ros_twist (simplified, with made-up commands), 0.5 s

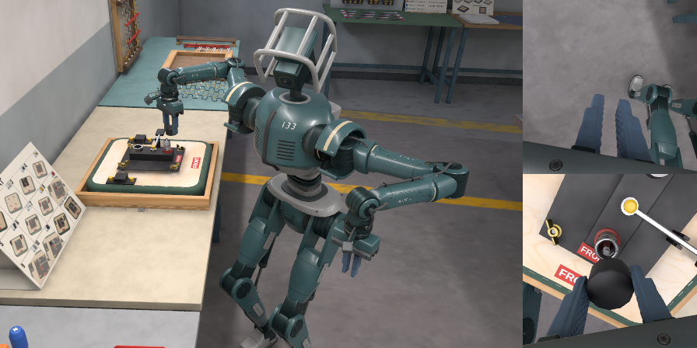R 163 -500 207, 1 1 -100, 0 -100 -1, 42. L 295 453 187, -1 -1 -100, 11 -99 1, 14. Base. Camera 1181 964 1030, -63 -60 -50, -71 71 4

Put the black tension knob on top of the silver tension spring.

right_twist: {linear: {x: 0.042, y: -0.002, z: -0.029}, angular: {x: -0.01, y: 0.04, z: 0.00}}
right_gripper: {position: 0.033}
left_twist: {linear: {x: 0.000, y: 0.000, z: 0.000}, angular: {x: 0.00, y: 0.00, z: 0.00}}
left_gripper: {position: 0.014}
cmd_vel: {linear: {x: 0.000, y: 0.000}, angular: {z: 0.000}}
